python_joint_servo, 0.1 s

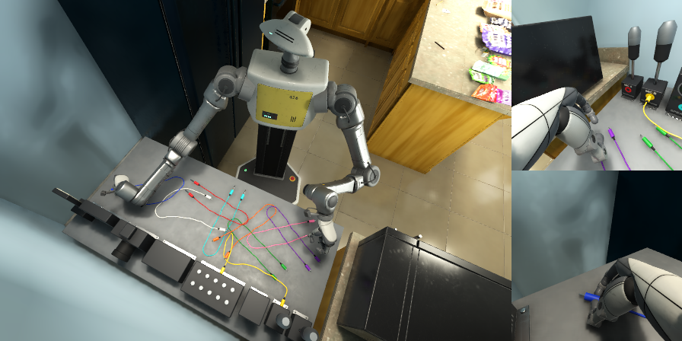R joints 22 32 15 48 -22 -88 146, 470 -781 3, 20 -46 -86, -91 -40 0, 0, tips 18 40 121, 19 62 123, 7 47 74, -11 44 66. L joints 21 37 -36 124 5 -97 100, 600 240 166, 26 -27 -93, -71 -70 0, 10, tips 17 -32 122, 18 -70 124, 7 -47 80, -11 -43 71. Torso joints 827. Base. Camera 866 -7 1229, -47 -5 -88, -18 98 4
right.servo_j([0.388, 0.557, 0.254, 0.830, -0.383, -1.536, 2.555])
right.gripper.move(0.000)
right.move_thumb(0.018, 0.040, 0.121)
right.move_index(0.019, 0.062, 0.123)
right.move_middle(0.007, 0.047, 0.074)
right.move_ring(-0.011, 0.044, 0.066)
left.servo_j([0.372, 0.650, -0.627, 2.163, 0.094, -1.689, 1.741])
left.gripper.move(0.010)
left.move_thumb(0.017, -0.032, 0.122)
left.move_index(0.018, -0.070, 0.124)
left.move_middle(0.007, -0.047, 0.080)
left.move_ring(-0.011, -0.043, 0.071)
torso.move(0.827)
base.move(0.000, 0.000, 0.000)

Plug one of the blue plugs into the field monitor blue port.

right.servo_j([0.375, 0.557, 0.271, 0.903, -0.389, -1.586, 2.522])
right.move_thumb(0.019, 0.058, 0.114)
right.move_index(0.022, 0.044, 0.113)
right.move_middle(0.007, 0.047, 0.071)
right.move_ring(-0.011, 0.045, 0.063)
left.gripper.move(0.009)
left.move_thumb(0.017, -0.033, 0.122)
left.move_index(0.018, -0.070, 0.123)
